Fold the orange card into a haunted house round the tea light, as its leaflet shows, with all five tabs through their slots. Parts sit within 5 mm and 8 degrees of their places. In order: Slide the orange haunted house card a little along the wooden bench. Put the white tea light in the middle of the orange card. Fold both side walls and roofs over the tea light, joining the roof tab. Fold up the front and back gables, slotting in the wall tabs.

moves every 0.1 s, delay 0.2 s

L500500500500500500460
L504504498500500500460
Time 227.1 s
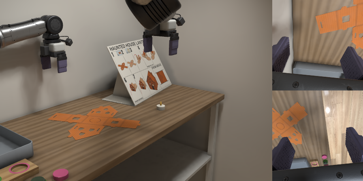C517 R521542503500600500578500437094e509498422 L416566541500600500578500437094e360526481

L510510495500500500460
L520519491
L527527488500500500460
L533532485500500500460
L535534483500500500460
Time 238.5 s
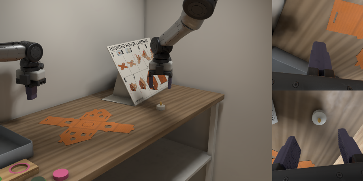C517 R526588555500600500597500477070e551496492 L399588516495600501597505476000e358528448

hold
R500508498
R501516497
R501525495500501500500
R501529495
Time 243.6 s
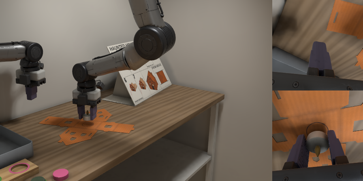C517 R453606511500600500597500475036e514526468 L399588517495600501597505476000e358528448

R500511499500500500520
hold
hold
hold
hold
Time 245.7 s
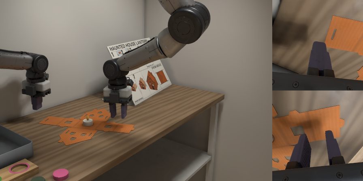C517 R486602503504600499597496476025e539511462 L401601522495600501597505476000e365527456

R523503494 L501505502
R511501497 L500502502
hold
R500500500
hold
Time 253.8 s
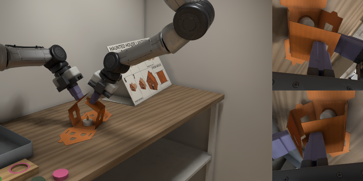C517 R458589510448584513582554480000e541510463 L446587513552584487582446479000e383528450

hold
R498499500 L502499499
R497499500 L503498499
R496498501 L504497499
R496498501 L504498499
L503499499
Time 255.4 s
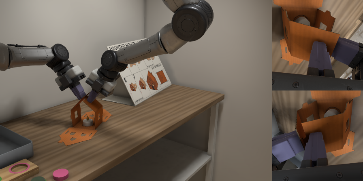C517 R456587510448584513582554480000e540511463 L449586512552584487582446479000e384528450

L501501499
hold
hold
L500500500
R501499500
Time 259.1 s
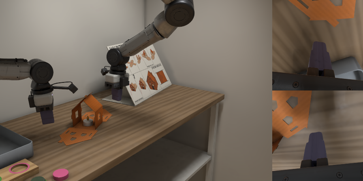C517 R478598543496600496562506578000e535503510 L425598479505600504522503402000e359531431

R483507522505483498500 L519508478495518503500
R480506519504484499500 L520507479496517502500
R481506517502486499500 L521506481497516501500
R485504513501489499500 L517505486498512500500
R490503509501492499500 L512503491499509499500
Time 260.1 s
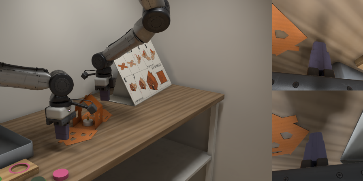C517 R465604559502600505524495597000e518509519 L440604463498600495475495403000e370531434

R500505499500500501500 L500505501
R500511498 L501511502
R500516498 L501516504
R499519498 L501517504
R500516499 L500515504
R499510498 L501510502
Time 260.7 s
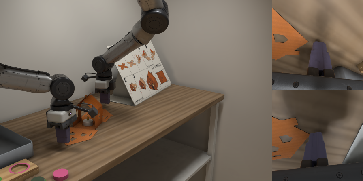C517 R465607559501600505524495597000e515511518 L441607463498600495475495403000e372531435

R500505497 L501505503
R499502497 L501501503
R499500497 L500500503
R499499498 L500499501
R500497498 L500497501
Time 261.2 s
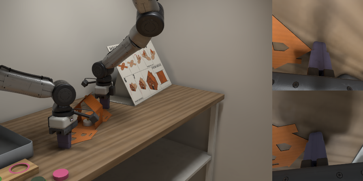C517 R465613558501600505524495597000e512513517 L441613465498600495475494403000e375531437

R500494498 L501493502
R500488498 L501487503
R499481497 L500481503
R499475494 L501475506e490500504
R498471492 L502471509
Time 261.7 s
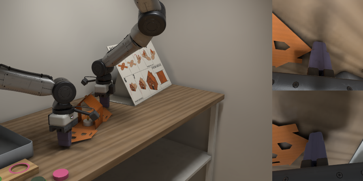C517 R465610557501600506524494597000e514512517 L441610465498600494475494403000e374531436

R497470488 L503469512
R497471485 L504470515
R497475484 L503474515
R497481486 L503479514
R497489490 L502488510
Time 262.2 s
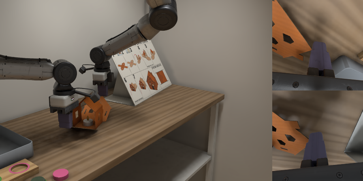C517 R464595553501600506524494597000e524506517 L442595470498600495475494403000e371531439

R499497496 L501496504
R501508505 L499508495
R503519512 L497519488
R503526514 L496527485
R503529513 L496529486
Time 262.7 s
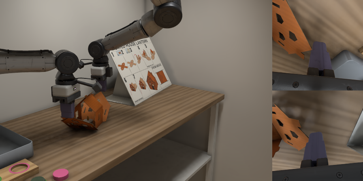C517 R463591550501600505524494597000e527505517 L443591473498600495475494403000e371531441

R502526509 L497525489
R502520506 L497519492
R502514505 L498514494
R501511506 L499511494
R500506504 L499506496
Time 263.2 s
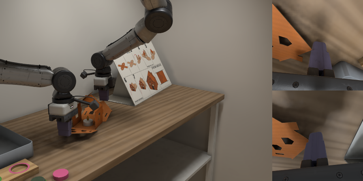C517 R464604556501600505524495597000e519510517 L441603466498600495475495403000e371531437

hold
R501500500 L500501500
hold
hold
R499504499e497499503 L500502501
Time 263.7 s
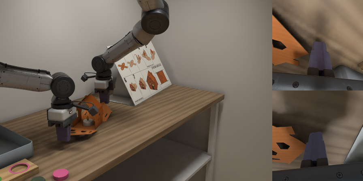C517 R465607558501600505524495597000e517511518 L441607465498600495475495403000e372531436

R499507498e495501502 L500505502500500499500
R499507499 L501506503
R500506498499501500500 L501505502
R500502498 L501502502
R499498498500500500500 L500499502
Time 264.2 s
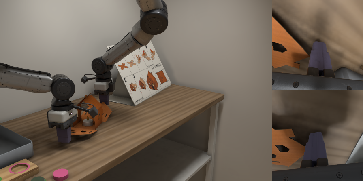C517 R464609557501600505524495597000e515511518 L441608465499600495475495403000e373531437

R499493497 L501494503501500500500
R499488495499500500500 L502488505
R498482492497500501500 L502481509502500499500
R497477488496500501500 L503477513503500499500
R496474484496500501500 L503474517504500499500
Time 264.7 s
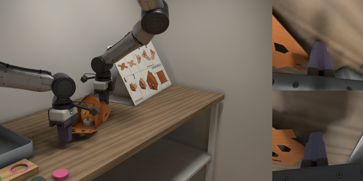C517 R464607556501600504525496597000e517510518 L442606466499600496475495403000e372531437

R495474480496500501500 L504474521504500499500
R494475476496500501500 L505475525504499499500
R493477473496500501500 L506477528504499500500
R493480470496500501500 L506480530504500500500
R493483470496500501500 L507483530504500499500
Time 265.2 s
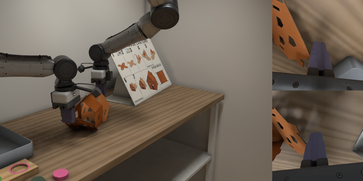C517 R462593547499600498525502597000e526505517 L444593475502600502476502403000e370531441

R493488471 L507487530
R494492474 L507491528
R495495479500500500500 L505495524499500500500
R496498484501500500500 L504498518498500501500
R497499489 L503499514
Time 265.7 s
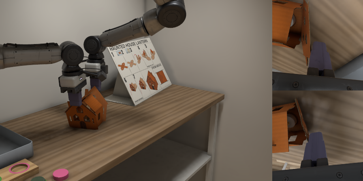C517 R458584533498600493525507597000e530504514 L448584490502600507476507403000e374529450

R498500492501500500500 L503500512
R498500494 L502501510
R499501495 L502501507
R499501495 L501501504
R499501495 L500502503
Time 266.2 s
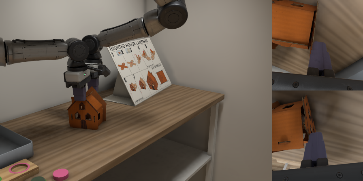C517 R457583527498600494525506597000e531505512 L449583498502600505476505403000e378527455

R498501494 L500502501
R498501494
R498501494
R499501495
hold
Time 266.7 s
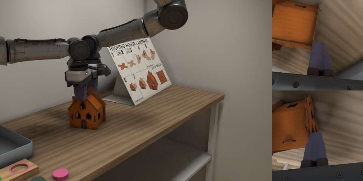C517 R456583525498600495525506597000e531506511 L450583500502600505476505403000e379526456

hold
hold
R501498505499500500540 L498499493501500500540
R503495513497500500540 L496496486502500499540
R505492523496500501540 L494493477504500499540
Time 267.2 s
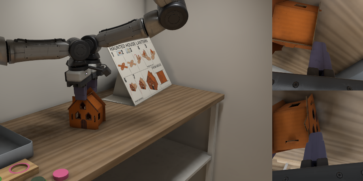C517 R456583523498600494525506597000e531506511 L450583499502600505476506403000e379526456

R507491531495500501540 L493491471505501499540
R508491532494500501540 L493490468505501499540
R507491530495500501540 L492491470505500499540
R506492524496500501538 L494493476504499499538
R505495516497500501500 L496496483503500499500
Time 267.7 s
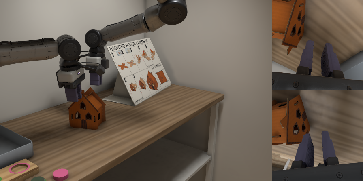C517 R459579537497599486524515596023e531502517 L446578486504599513476514404023e371529447

R502498509 L498498492
hold
hold
hold
hold
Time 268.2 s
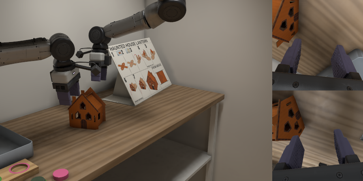C517 R461577543496598482524518595056e531500520 L445577480505598517476518405056e367530442

hold
hold
hold
hold
hold
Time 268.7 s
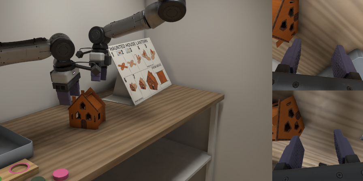C517 R461577543496598483524518595056e531500520 L445577480505598517476517405056e367530442

hold
hold
hold
hold
hold
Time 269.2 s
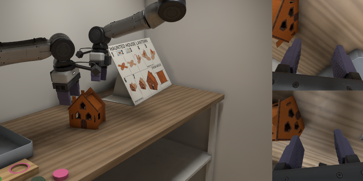C517 R461577543496598483524518595056e531500520 L445577480505598517476517405056e367530442

done
